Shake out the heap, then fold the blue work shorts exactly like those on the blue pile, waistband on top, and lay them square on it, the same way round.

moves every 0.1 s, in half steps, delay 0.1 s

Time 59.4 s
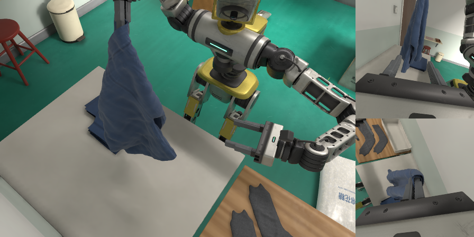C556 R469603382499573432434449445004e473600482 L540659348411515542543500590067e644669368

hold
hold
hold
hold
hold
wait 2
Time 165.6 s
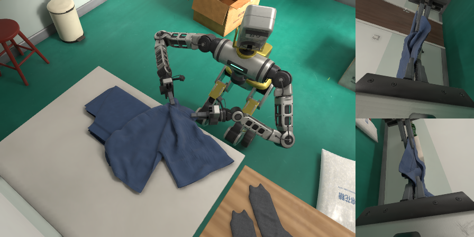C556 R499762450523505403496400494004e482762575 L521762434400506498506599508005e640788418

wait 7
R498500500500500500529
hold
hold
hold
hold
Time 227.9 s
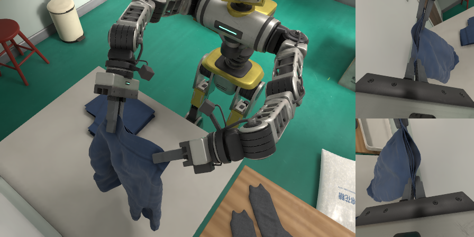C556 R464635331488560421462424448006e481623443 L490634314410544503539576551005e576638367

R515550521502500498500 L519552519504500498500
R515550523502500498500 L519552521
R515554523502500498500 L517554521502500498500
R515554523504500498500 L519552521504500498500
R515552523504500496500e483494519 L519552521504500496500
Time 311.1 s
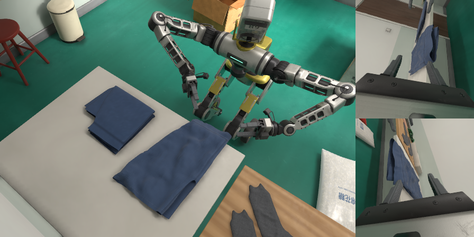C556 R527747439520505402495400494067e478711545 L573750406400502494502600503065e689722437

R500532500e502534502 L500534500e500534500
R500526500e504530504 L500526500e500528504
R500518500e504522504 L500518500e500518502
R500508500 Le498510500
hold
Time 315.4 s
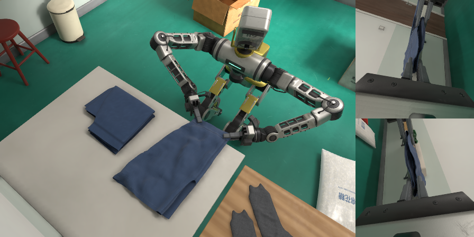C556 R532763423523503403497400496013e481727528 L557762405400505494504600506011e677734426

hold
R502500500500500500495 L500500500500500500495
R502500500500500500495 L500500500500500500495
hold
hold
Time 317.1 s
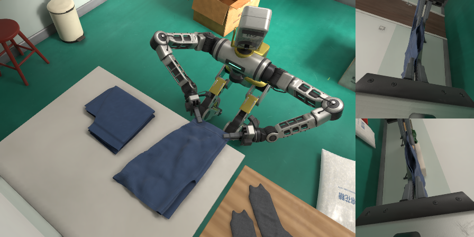C556 R532762423523503403497400496006e481727528 L557762405400504494504600506005e677734426

R500470500e500468500 L500470500e500470500
R500462500e500462502 L500460500e500462500
R500452500e500456504 L500452500e502458502
R500450500e500454504 L500450500e502458502
R500456500e500458502 L500456500e502460500
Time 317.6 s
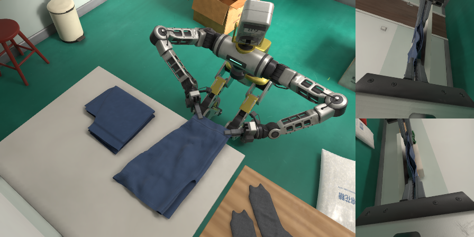C556 R532753423523503403497400496006e481718528 L557753405400505494504600506005e677726427

R500462500e500462500 L500462500e502462500
R500462500e500462500 L502462500e502462500
R500460500e500460500 L502458500e502460500
R500458502e500458500 L500458500e500460500
R500462502e500462500 L500460500e500460500
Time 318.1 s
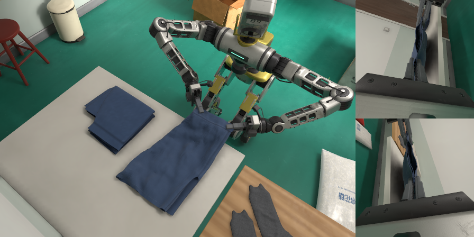C556 R532741423523503403497400496006e481706528 L557741405400505494504600506005e678715427

R500464500e500464500 L500464500e500462500
R500464500e500466500 L500464500e500464500
R500464500e500464500 L500464500e500466500
R500464500e500464500 L500464500e500466500
R500464500e500466500 L500466500e500466500
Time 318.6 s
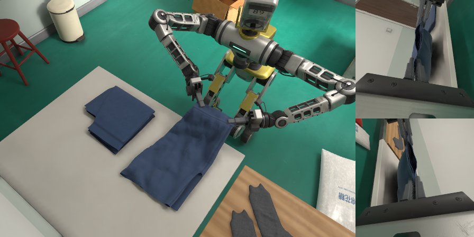C556 R532731423523503403497400496006e481696529 L557730405400505494504600506005e678704427

R500464500e498466500 L500466500e500466500
R500460500e500462500 L502460500e502462500
R500460500e500460500 L502460500e502460500
R500460500e500460500 L500460502e500460500
R500462500e500462500 L500460500e500462500
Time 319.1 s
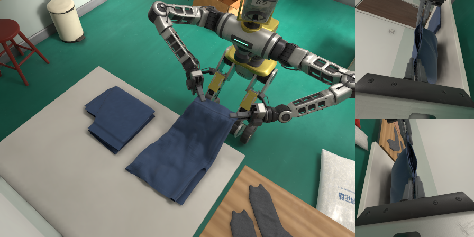C556 R532720423523503403497400496006e481685529 L557720405400505494504600506005e678694427

R500462500e500462500 L500462500e500462500
R500462502e500464500 L500462500e500462500
R500464502e498466500 L500466500e500464500
R500472500e498470496 L500472500e498466498
R500482500e498478496 L500482500e498476498
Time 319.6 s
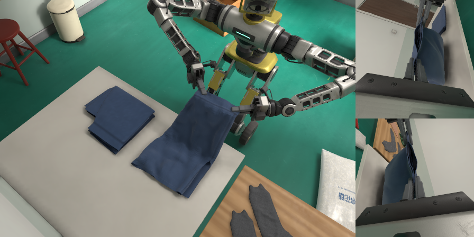C556 R532710424523503403497400496006e481675529 L557710405400505494504600506005e678683427

R500492500 L500490500
hold
hold
hold
hold
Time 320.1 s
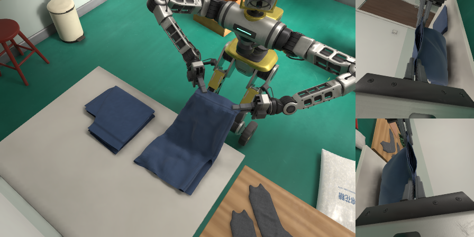C556 R532708423523503403497400496006e481672528 L557707405400505494504600506005e677680426

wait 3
R504500504504500496500 L504500504504500496500
R507502510510500493500 L507502508510500493500
R513502517517500487500 L511502517517500487500
R517502521521500483500 L515504521521500483500
R517502523523500483500 L517504521523500483500
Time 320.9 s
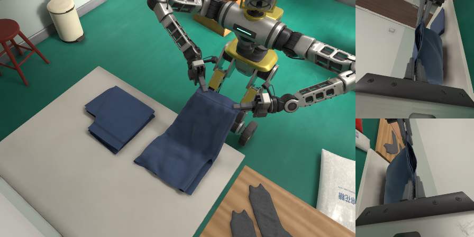C556 R533708425524509403491401488006e481669529 L559708407401511495510599514005e679677428

R517504523525500482500 L517504521523500483500
R517504523525500482500 L515504521523500481500
R519502523525500482500 L517504521523500481500
R519502523525500482500 L517502521523500481500
R519504523523500483500 L517502523525500482500
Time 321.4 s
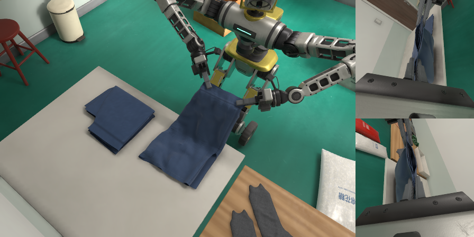C556 R538709432527527408474410466006e485659533 L563709413404528499526590535005e676659435

R517504523523500483500 L517504523525500482500
R517502523525500482500 L517504521523498481500e470446532
R518502525525500482500 L517502523523498483500e476458529
R519502523523500483500 L517502523523500483500e476464527
R515500519519500485500 L513502519519502485500e479474521
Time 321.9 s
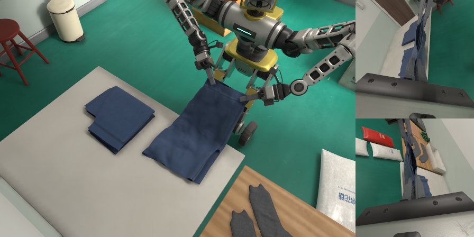C556 R543710438533543416460426446006e490650536 L568710419410543507540574554005e667641444

R511500515513500489490 L509502513515500489500e485482515
R505500508506500494500 L506500506e492490507
R502500502 L502500502502500498500e496496502
Le498500500
hold
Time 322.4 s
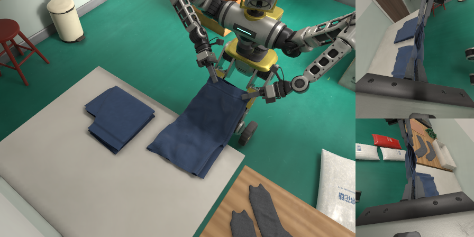C556 R546710442536549421454435439006e492646537 L570710422414549512546564561005e664637447

hold
R500498500502498500500
hold
R500500500500500500500
hold
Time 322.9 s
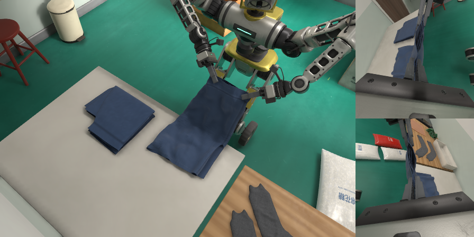C556 R546710441537549421455436438006e493646537 L570710422414550512546564561005e664637447

hold
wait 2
R504500506 L504502504
R507502512502500498500 L505502510502500500500e514506501
R513502521 L509502515e520508503
R518502525502500498500 L511502517502500498500e518506507
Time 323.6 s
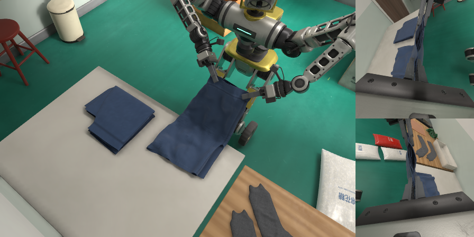C556 R547710443537549421454436438006e492646538 L571710423414549512546564561005e665638447

R520502527502500498500 L511504519e513502511
R518502527502500498500 L513504521504500498500
R518504529502500498500 L513502519
R518504527502500498500 L511504519502500498500
R515502521502500498500 L509504515
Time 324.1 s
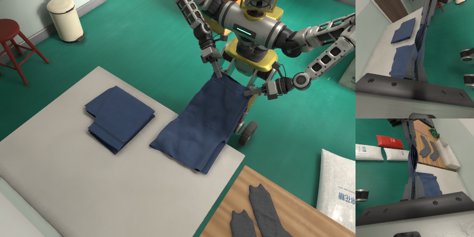C556 R552711450538550422453438437006e493644540 L574711428414550513546562563005e669638450

R511502515 L507502510502500498500e512504505
R505500508
hold
hold
R500500500
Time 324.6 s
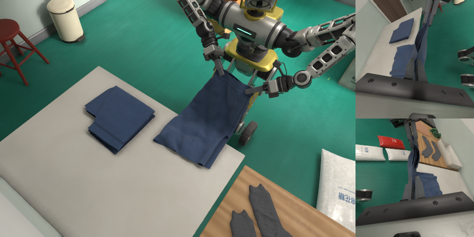C556 R554712454538550422453438437006e494644541 L576712431415550514547561563005e671639452

hold
hold
hold
R502498502
hold
hold
R500500500
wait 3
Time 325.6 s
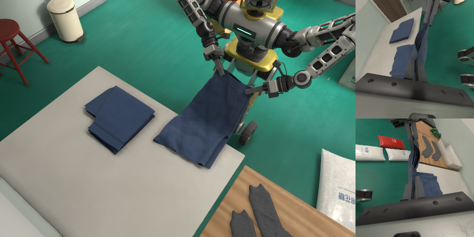C556 R554712454538550422453438437006e494644541 L575712431415550514547561563005e671639451

hold
R504500498 L504500498
R510500499 L508500497
R516500497 L512500493
R522500497 L517500489
R524500498 L517500489
R522500497 L517500489
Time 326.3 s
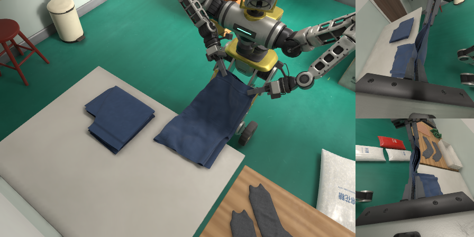C556 R558712453538550422453438437006e495643538 L578712429415550514547561564005e672639453

R516500497 L513500491
R512498497 L508500493
L504500496
hold
R500500502
